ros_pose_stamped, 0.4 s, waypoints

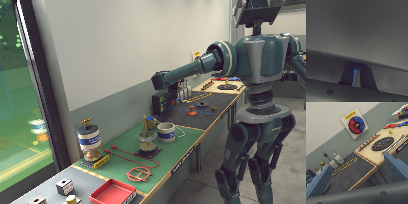R 278 -342 188, 96 26 -7, 22 -91 -34, 110. L 445 353 48, 26 20 -95, 58 -81 -1, 14. Base. Camera -924 920 567, 90 -30 -31, -34 -93 -10
right_pose: {position: {x: 0.2778, y: -0.3420, z: 0.1880}, orientation: {x: -0.730, y: 0.031, z: -0.651, w: 0.206}}
right_gripper: {position: 0.1100}
left_pose: {position: {x: 0.4446, y: 0.3532, z: 0.0476}, orientation: {x: -0.939, y: -0.302, z: -0.154, w: 0.054}}
left_gripper: {position: 0.0135}
base: {forward: 0.0000, left: 0.0000, turn_left: 0.000}

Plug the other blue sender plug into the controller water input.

right_pose: {position: {x: 0.2791, y: -0.3412, z: 0.1880}, orientation: {x: -0.731, y: 0.031, z: -0.650, w: 0.205}}
left_pose: {position: {x: 0.4596, y: 0.3640, z: 0.0476}, orientation: {x: -0.937, y: -0.303, z: -0.163, w: 0.056}}
left_gripper: {position: 0.0004}
